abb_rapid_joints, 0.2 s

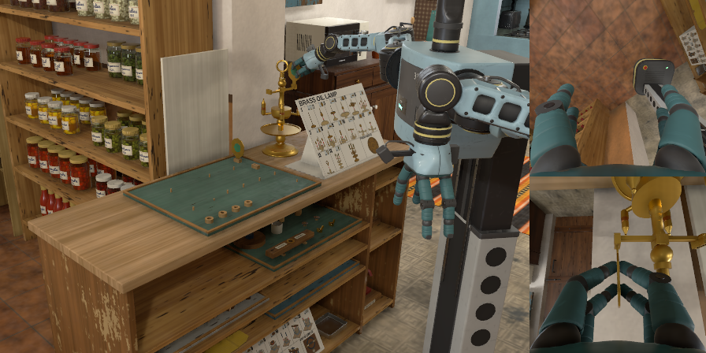R joints 80 119 -94 62 111 -27 -103, 216 -901 321, 51 -64 -57, 78 62 1, 0, tips 19 -5 130, 19 7 130, -19 7 130, -19 -5 131. L joints 92 116 -74 133 -78 104 -72, 263 428 336, 0 0 -100, 0 -100 0, 112, tips 19 66 131, 19 -66 131, -19 -66 131, -19 66 131. Torso joints 784. Base. Camera 665 1255 751, -14 -92 -37, -99 14 1
T_ROB_R: MoveAbsJ [80.4,118.7,-93.6,62.0,111.4,-27.3,-103.0], vmax, fine, tool0;
T_ROB_R: g_MoveTo 0.0;
T_ROB_R: Set_thumb [18.5,-5.4,129.9];
T_ROB_R: Set_index [18.6,6.7,130.3];
T_ROB_R: Set_middle [-18.6,7.1,130.2];
T_ROB_R: Set_ring [-18.6,-5.0,130.5];
T_ROB_L: MoveAbsJ [92.1,115.8,-73.5,132.8,-77.9,104.1,-71.6], vmax, fine, tool0;
T_ROB_L: g_MoveTo 111.7;
T_ROB_L: Set_thumb [18.6,66.1,131.0];
T_ROB_L: Set_index [18.6,-66.1,131.0];
T_ROB_L: Set_middle [-18.6,-66.1,131.0];
T_ROB_L: Set_ring [-18.6,66.1,131.0];
Set_torso [783.6];
Set_base [0.0,0.0,0.0];

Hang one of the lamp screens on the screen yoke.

T_ROB_R: MoveAbsJ [80.8,118.7,-94.3,62.0,111.6,-26.9,-103.3], vmax, fine, tool0;
T_ROB_R: Set_thumb [18.6,17.9,114.9];
T_ROB_R: Set_index [18.6,-32.0,96.5];
T_ROB_R: Set_middle [-18.6,-30.5,99.2];
T_ROB_R: Set_ring [-18.6,32.1,99.5];
Set_base [0.0,0.1,0.0];
